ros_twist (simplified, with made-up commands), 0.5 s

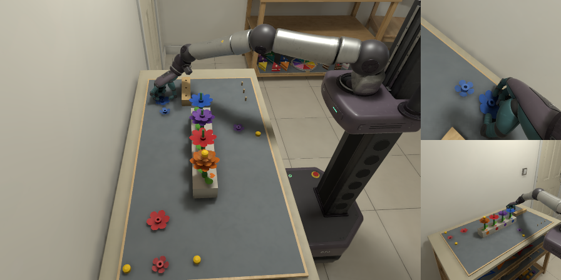R 773 -220 16, 6 19 -98, 97 22 11, 26, tips 16 18 107, 16 75 107, 6 43 74, -10 40 66, -21 39 59. Base. Camera 646 812 819, -6 -69 -72, -100 6 2

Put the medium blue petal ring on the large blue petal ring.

twist: {linear: {x: -0.002, y: -0.001, z: -0.011}, angular: {x: 0.00, y: 0.00, z: 0.00}}
gripper: {position: 0.021}
thumb: {thumb_x: 0.001, thumb_y: 0.010, thumb_z: 0.000}
index: {index_x: 0.001, index_y: -0.010, index_z: 0.000}
middle: {middle_x: 0.000, middle_y: 0.000, middle_z: 0.000}
ring: {ring_x: 0.000, ring_y: 0.000, ring_z: 0.000}
little: {little_x: 0.000, little_y: 0.000, little_z: 0.000}
cmd_vel: {linear: {x: 0.000, y: 0.000}, angular: {z: 0.000}}
